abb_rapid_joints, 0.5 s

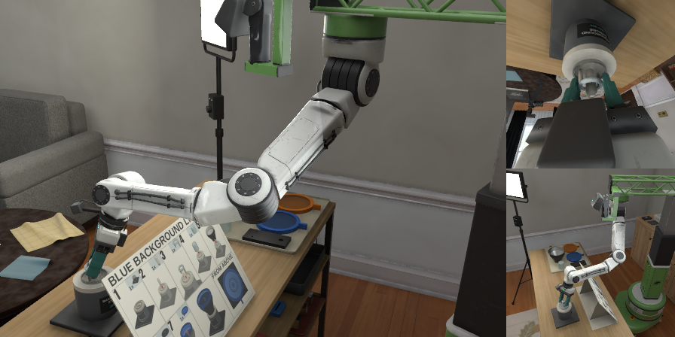R joints -93 55 78 71 -40 -68 146, 710 500 942, 23 35 -91, -83 55 0, 44. Torso joints 596. Base. Camera -285 984 1608, 64 -68 -36, -72 -69 1
MoveAbsJ [-93.4,54.9,77.8,71.3,-39.7,-67.9,146.2], vmax, fine, tool0;
g_MoveTo 43.7;
Set_torso [595.9];
Set_base [0.0,0.0,0.0];

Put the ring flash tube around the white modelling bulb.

MoveAbsJ [-93.5,55.2,77.7,71.8,-39.8,-68.5,146.1], vmax, fine, tool0;
g_MoveTo 33.9;
Set_base [0.1,0.1,0.0];
